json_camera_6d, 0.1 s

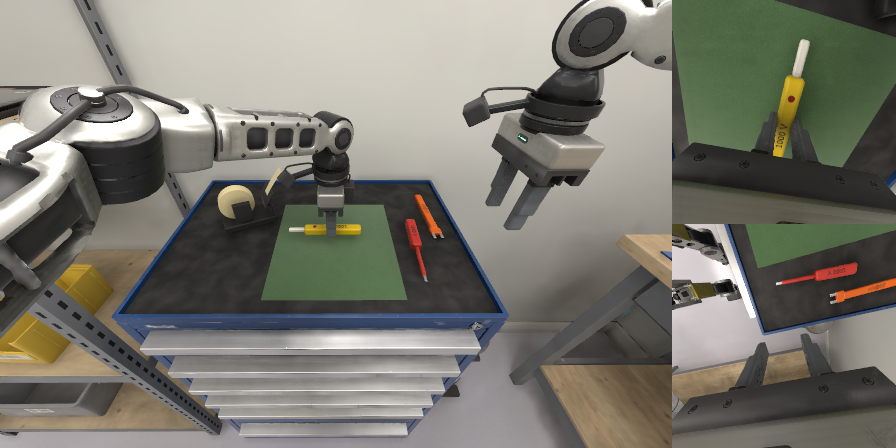R 249 -22 367, 0 77 64, 0 -64 77, 46. L -10 8 551, -1 77 64, 0 -64 77, 20. Base. Head 0 40. Camera 403, 0 -77 -64
{"right": {"position": [0.249, -0.022, 0.367], "rotation": [-1.000, 0.004, 0.003, -0.001, -0.643, 0.766], "gripper": 0.046}, "left": {"position": [-0.010, 0.008, 0.551], "rotation": [-1.000, -0.002, -0.007, -0.004, -0.637, 0.771], "gripper": 0.020}, "base": [0.000, 0.000, 0.000], "head": [0.000, 0.700]}

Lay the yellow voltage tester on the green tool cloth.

{"right": {"position": [0.249, -0.022, 0.367], "rotation": [-1.000, 0.004, 0.002, -0.001, -0.643, 0.766], "gripper": 0.046}, "left": {"position": [-0.003, 0.018, 0.563], "rotation": [-1.000, 0.000, -0.005, -0.004, -0.642, 0.767], "gripper": 0.010}, "base": [0.000, 0.000, 0.000], "head": [0.000, 0.699]}
